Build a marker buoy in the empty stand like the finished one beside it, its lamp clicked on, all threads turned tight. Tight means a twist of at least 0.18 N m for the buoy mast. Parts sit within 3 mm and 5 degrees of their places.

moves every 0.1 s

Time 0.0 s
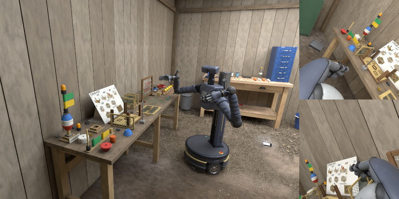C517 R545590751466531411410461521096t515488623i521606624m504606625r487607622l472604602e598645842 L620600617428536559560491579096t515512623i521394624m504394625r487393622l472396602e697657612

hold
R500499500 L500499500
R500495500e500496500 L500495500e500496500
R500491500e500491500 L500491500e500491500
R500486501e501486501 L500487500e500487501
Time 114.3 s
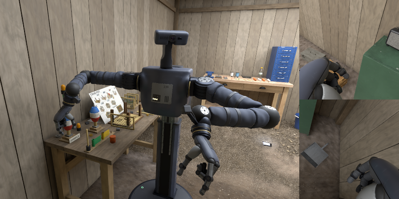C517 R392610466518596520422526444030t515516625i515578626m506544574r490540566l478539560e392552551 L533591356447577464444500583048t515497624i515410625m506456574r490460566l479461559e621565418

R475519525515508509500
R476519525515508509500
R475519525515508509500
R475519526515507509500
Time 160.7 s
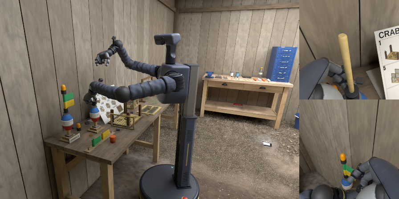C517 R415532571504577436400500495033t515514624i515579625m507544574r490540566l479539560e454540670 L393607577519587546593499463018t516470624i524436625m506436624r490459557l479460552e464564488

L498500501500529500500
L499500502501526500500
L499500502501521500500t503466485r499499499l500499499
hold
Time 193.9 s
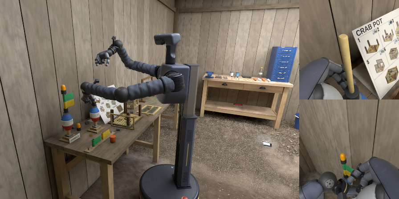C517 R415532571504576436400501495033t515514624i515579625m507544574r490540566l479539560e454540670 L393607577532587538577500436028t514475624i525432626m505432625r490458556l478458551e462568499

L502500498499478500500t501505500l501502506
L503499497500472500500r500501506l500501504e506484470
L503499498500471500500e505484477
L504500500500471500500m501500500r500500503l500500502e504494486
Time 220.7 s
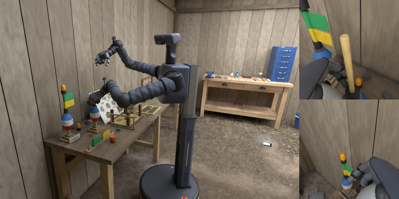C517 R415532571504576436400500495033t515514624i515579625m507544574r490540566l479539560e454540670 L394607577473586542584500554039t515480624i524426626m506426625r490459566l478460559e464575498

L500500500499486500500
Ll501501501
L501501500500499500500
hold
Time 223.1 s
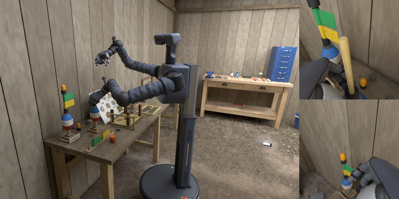C517 R415532571504576436400500495033t515514624i515579625m507544574r490540566l479539560e454540670 L394607577470587540579499561023t515474624i524435625m506437625r490459566l479461560e463575501

L498500499500524500500t503465486i497517494m499514493r500500497l500500497e505496476
L498500498500532500500t503464485i497518494m499516492l501500497
L497500498500539500500m499517492r500500497l501499497
L497501499501541500500r500500497
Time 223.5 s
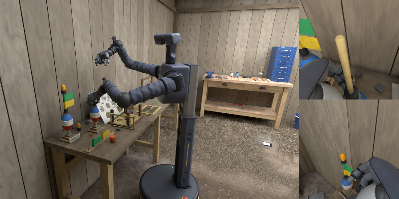C517 R415532571504576436400500495033t515514624i515579625m507544574r490540566l479539560e454539670 L394608577490587548598499521018t515471624i523438625m506437624r490460563l479461556e466573490

L496501499501538500500l500500498
L496501500501536500500r500500497l500500498e497488498
L496501500500534500500
L496501500500533500500r500499497l500499498
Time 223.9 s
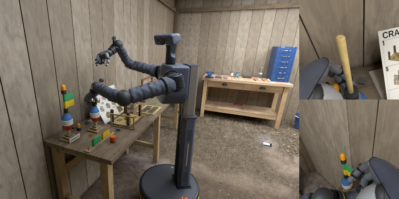C517 R415532571504577436400500495033t515514624i515579625m507544574r490540566l479539560e454540670 L393607577516587547595499468018t515471624i523438625m506437624r490460559l479460554e465569489

L498501502501531500500
L499501502501527500500e492499529
L499501502500519500500i498517493r499499498l500499499
L499500501500509500500
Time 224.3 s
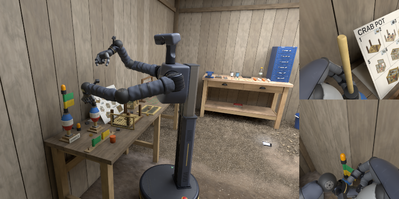C517 R415532571504576436400500495033t515514624i515579625m507544574r490540566l479539560e454540670 L393608577533586538576499435018t515471624i523438625m506437624r490459557l479459552e462570500

L500500500500503500500
hold
Lt502466485r500499499l500499499
hold
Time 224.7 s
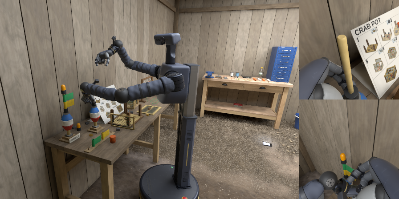C517 R415532571504577436400500495033t515514624i515579625m507544574r490540566l479539560e454540670 L393608577534586537574499433018t515471624i523438625m506437624r490458556l478459551e462569502

Lt501480494i499509497m500509497
L500500500500500501500t500498500i500501500m500501500r500501500l500501501
Lt500501500i500499500m500499500
L501501500500500500500t500502500i500498500m500497500
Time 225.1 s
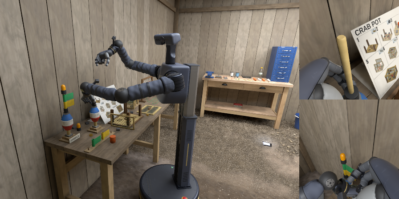C517 R415532571504576436400500495033t515514624i515579625m507544574r490540566l479539560e454540670 L393607577533587537575500433022t515473624i523436625m506436625r490458556l478459551e462569501

L501501500500498499500t500503500i500497500m500496500
L501500499500493500500t500507500i500493500m500493500r500500502l501500501
L501500499500486500500t500507500i500492500m500493500r500499504l500500503
L501499498500477500500t500504500i500494500r500501504l500501504
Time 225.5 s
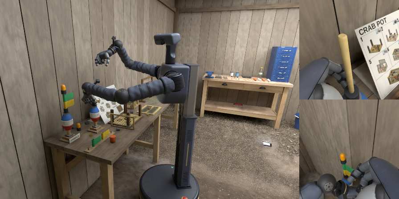C517 R414532571504576436400501495033t515514624i515579625m507544574r490540566l479539560e454540670 L393608577530587540581499442034t515478624i523430625m506429625r490459558l478459553e463570497

L503499498500471500500
L504499498500469500500r500503504l501502504e507494476
L504500500500468500500e506502486
L503500501500466500500r500501503l501501503e503506496
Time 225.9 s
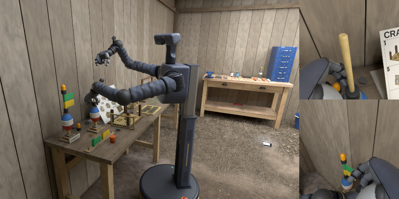C517 R415532571504576436400500495033t515514624i515579625m507544574r490540566l479539560e454540670 L394608577510587548598499482037t515480624i523427625m506427625r490461563l478461558e466569487

L502500500500463500500r500500502
L502499500501461500500
L503499501501459500500r500499501
L503499502500460500500r500499501
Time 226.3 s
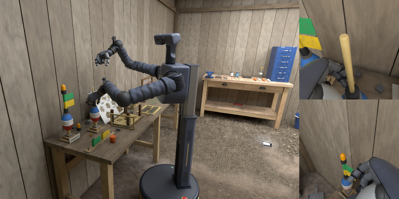C517 R415532571504577436400500495033t515514624i515579625m507544574r490540566l479539560e454540670 L394608577482586547593499537037t515480624i523427625m506427625r490461565l479461559e465572492

L502500502499467500500r500499501
L501500501499478500500e494499524
L501500500499489500500
hold
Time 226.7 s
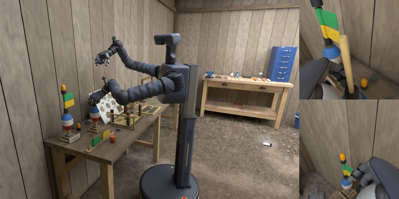C517 R415532571504576436400500495033t515514624i515579625m507544574r490540566l479539560e454540670 L394607577467587537575500566037t515480624i523427625m506427625r490460566l479461559e462573502

hold
hold
Lt500495500i500505500m500504500
L499500500
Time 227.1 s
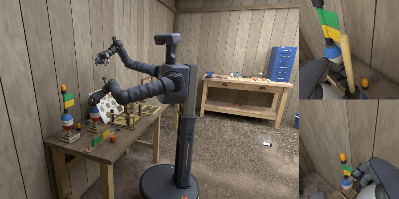C517 R415532571504576436400500495033t515514624i515579625m507544574r490540566l479539560e454540670 L394607577467587537575500566036t515479624i523428625m506427625r490460566l479461559e462573502

Li500505500
Lt500496500i500505500m500504500
Lt500496500i500505500m500504500
Li500505500
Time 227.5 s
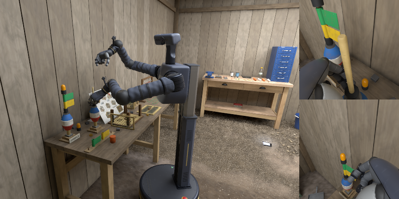C517 R415532571504576436400500495033t515514624i515579625m507544574r490540566l479539560e454540670 L394607577467587537575500566025t515474624i524434626m506433625r490460566l479461559e462573502

Lt500501500i500501500m500504501
L500500500501501500500m500504501
L500500499501505500500m500504501
L500500499500510500500m500506500
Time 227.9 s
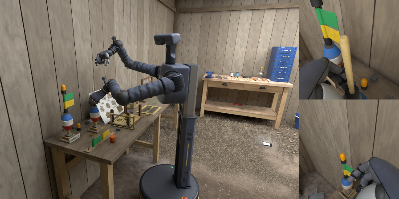C517 R415532571504576436400500495033t515514624i515579625m507544574r490540566l479539560e454540670 L394607577468586539577500564024t515475624i524435626m506437626r490460566l479461559e463573501

L499500499500519500500t501486497i499507498m500506497r500500499
L498501499500528500500t502476493i499511496m500509495r500500497l501500497
L497501499500537499500t502479494i499509497m500506496e507492470
L497501499500542499500t501477493i499510497m500509496r500500497
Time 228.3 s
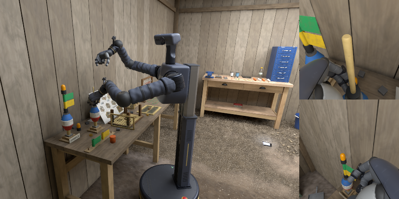C517 R415532571504576436400500495033t515514624i515579625m507544574r490540566l479539560e454540670 L394608577486587547595499530020t516472624i524437625m506438625r490460563l479461557e465572491

L496501499500540500500t502475491i498512496m499512494r500500497l501499497
L497501500501536500500t502471489i498514495m499514493
L497501500501534500500t503467486i497517494m499517492r500500497e498494502
L496500500500532501500t503466485i497518493r500499497l500500498
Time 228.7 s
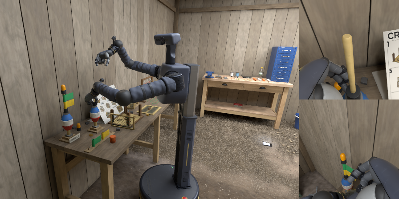C517 R415532571504576436400500495033t515514624i515579625m507544574r490540566l479539560e454540670 L393608577513587548597499476018t515471624i524437625m506438625r490460560l479460554e466568488

L497500501500532501500l500500498
L499500503501529500500t503471488i498516494m499516492r500499498e492503527
L499500503501525500500t502477492i498513496m500513494r500499498l500499498
L500500502500517500500t502476492i498514496l500499499
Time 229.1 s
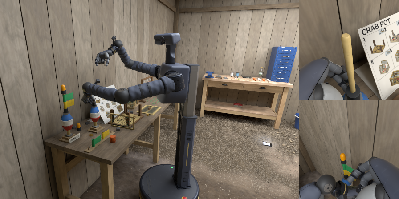C517 R415532571504577436400500495033t515514624i515579625m507544574r490540566l479539560e454539670 L393608577531587539579499439018t515471624i524437625m505438625r490459557l479460552e462569498

L501500501500508500500t502477492i498513496r499499499
Li498514495r499499499l500499499
Lt502476491m499513494
Lt502472489i498516494m499515493r500498499
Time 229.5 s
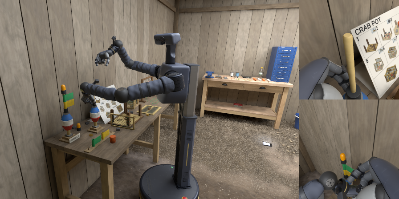C517 R415532571504577436400500495033t515514624i515579625m507544574r490540566l479539560e454540670 L393608577534587537574499433019t515471624i524437625m506438625r490458556l478459551e462569501

Lt503470488m499516492
Lt502477492i498513495m499513494
L501500501t502476491
Lt502477492
hold
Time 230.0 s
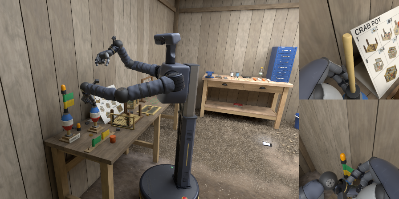C517 R415532571504576436400500495033t515514624i515579625m507544574r490540566l479539560e454540670 L393608577534587537575499433018t515471624i524437625m505438625r490457556l478458550e462569501

hold
Lt502484496i499509498m500508497
L500500500500500501500t500496499i500502499m500502499
Lt500501500i500499500m500499500
L501501500501499500500t500502500i500498500m500497500
L501500500501495499500t500503500i500497500m500496500
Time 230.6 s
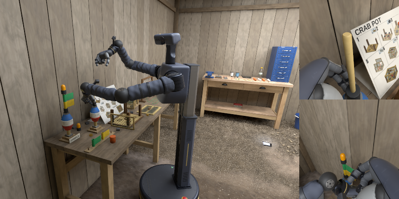C517 R415532571504576436400500495033t515514624i515579625m507544574r490540566l479539560e454540670 L393608577533586538575500434023t515473624i524434625m505436625r490457556l478458550e462569501

L501500499500490500500t500505500i500495500m500493500r500501501l500500501
L501500498499480500500t500507500i500493500m500492500r500502504l501502503e505494474
L502500498499472500500t500505500m501493500r500501503l500501504
L504499498500469500500r500502506l501503504e506489474
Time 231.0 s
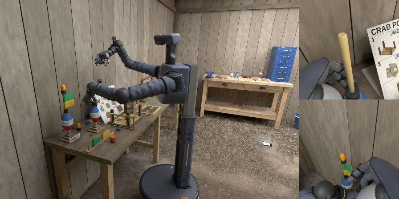C517 R415532571504576436400500495033t515514624i515579625m507544574r490540566l479539560e454540670 L393608577520587545592499461037t515479624i524427625m506428625r490458559l478460554e464567491

L504499499501469500500r500501504l500501505e506501484
L504500500501468500500e506515493
L503500500500464500500r500500502e503518503
L502499500500460500500r500500502l501500502
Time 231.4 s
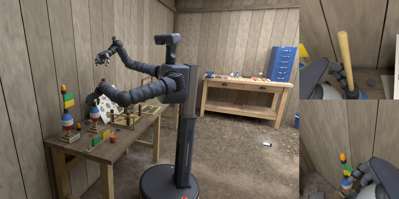C517 R415532571504577436400501495033t515514624i515579625m507544574r490540566l479539560e454540670 L394608577496587549600500510038t515480624i524427625m506427625r490459563l478461558e466571487

L502498501500458500500r500500502
L503499502500458500500r500500502
L503500502500465500500r500500502l500500501
L501500501500474500500
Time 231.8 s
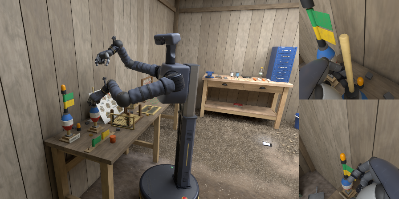C517 R415532571504576436400500495033t515514624i515579625m507544574r490540566l479539560e454540670 L394607577470586541580500560038t515480624i524427625m506427625r490459566l479461559e464575498

L500500500499485500500
hold
hold
hold
Lt500497500i500505500m500504500
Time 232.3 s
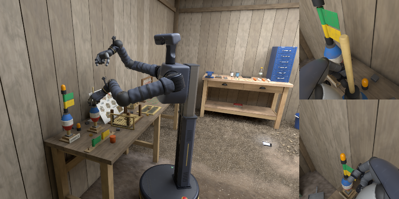C517 R415532571504577436400500495033t515514624i515579625m507544574r490540566l479539560e454540670 L394607577467587537575500566038t515480624i524427625m506427625r490459566l479461560e463575503

Lt500496500
Li500506500m500504500
Lt500497500i500506500m500504500
Lt500497500i500506500m500504500
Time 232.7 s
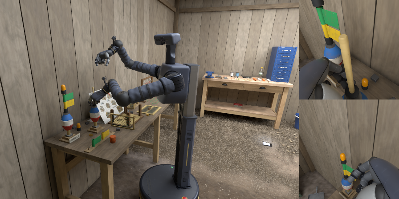C517 R415532571504576436400500495033t515514624i515579625m507544574r490540566l479539560e454540670 L394608577467587537575500566029t515476624i524433626m506431625r490459566l479461560e463575503

Li500506500m500504501
Lt500497500i500506499m500504500
L500500500500501500500t500501500i499501499m500505500
L500500499500506500500m500506500e501497491
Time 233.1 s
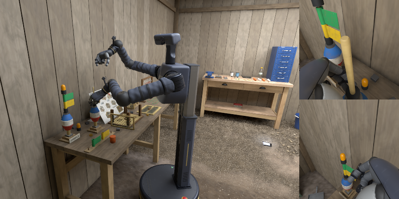C517 R415532571504576436400500495033t515514624i515579625m507544574r490540566l479539560e454540670 L394607577467587537575500566023t515475624i524438626m506436625r490459566l479461560e463575503

L500500499500512500500
L498500498500521500500t501493499i500502500m500502499
L497500498501528500500t502481495i499508498m500506496r500500497l500499498
L498500498501530500500t502475493i499511497m500508496l501500497e506494474
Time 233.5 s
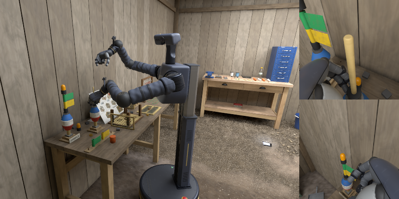C517 R415532571504576436400500495033t515514624i515579625m507544574r490540566l479539560e454540670 L394608577479587545591500542021t516474624i524437625m506440625r490459566l479461559e465574494

L498500499500528500500t502474491i498514495m500510495
L498500500500526500500t502472490i498516494m499512494r500500497l501499497
L498500500500525500500t502474491i497515495l501500497
L498500500500524500500t502476492i498514495m499511495r500500497
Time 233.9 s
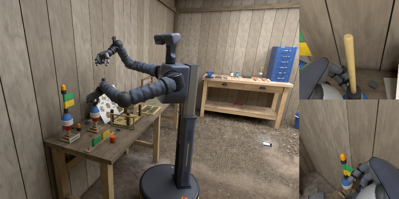C517 R415532571504576436400500495033t515514624i515579625m507544574r490540566l479539560e454540670 L394608577498587550600500504019t515473624i524437625m506439625r490459562l479460556e466571488

L498500500500524500500t502474491i497514495m500512495r500500497l500500498
L498501500500524500500t502476492m500511495l500500498
L498501500500524500500r500499497l500500498
L499500501500524500500t502472490i498515495m499513494l500499498
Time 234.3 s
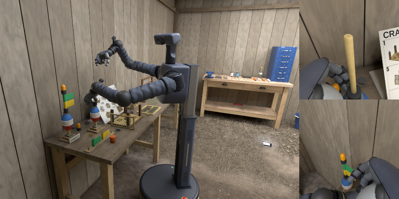C517 R415532571504577436400500495033t515514624i515579625m507544574r490540566l479539560e454540670 L393608576515587547595500470019t516473624i523437625m506439625r491459559l479461553e466570489

L499500502500524500500t501476492i499514495m499511495
L499500502500524500500r499499498
L499501502500524500500l500499499
L499501502500524500500t501472489i497515494m500512494r499499499
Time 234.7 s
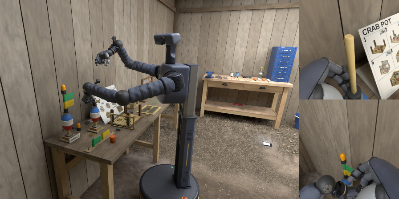C517 R415532571504577436400500495033t515514624i515579625m507544574r490540566l479539560e454539670 L393608577531586540580499440019t516473624i524437625m506440625r490458556l479459551e463572499

L500501501500521501500t501468487i497517493m500513493r500499499
L501500501500513501500t501465485i497519493m499515493l500499500
hold
L501500499500502500500
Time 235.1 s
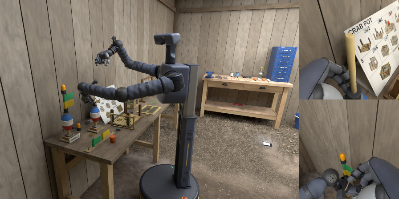C517 R415532571504576436400500495033t515514624i515579625m507544574r490540566l479539560e454539670 L393608577537587533566500425019t516473624i524437625m505440624r490457556l478458551e461570508

hold
hold
L500501500
L500501500t501472489i497515494m501512494
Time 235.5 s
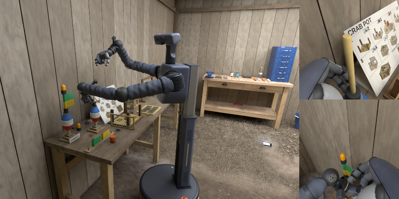C517 R415532571504576436400500495033t515514624i515579625m507544574r490540566l479539560e454540670 L393608577537587533566501425018t515472624i525438625m504440624r490457556l478458551e461570508

Lt500489497i499506498m501505498
Lt500501500i500499500m500499500
Lt500502500i500498500m499498500
Lt500503500i500497500m499496500
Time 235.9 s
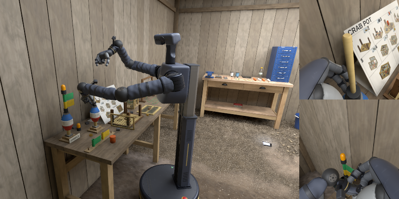C517 R415532571504576436400500495033t515514624i515579625m507544574r490540566l479539560e454540670 L393608577538587533566500425023t516475624i525435626m504438624r490457556l478458551e461570508

Lt500504500i500497500m499495501
Lt499507500i499491500m501489501r500502503l500500502
Lt499504500r500502506l501502505
Li499495500m502494500r500501504l500502503
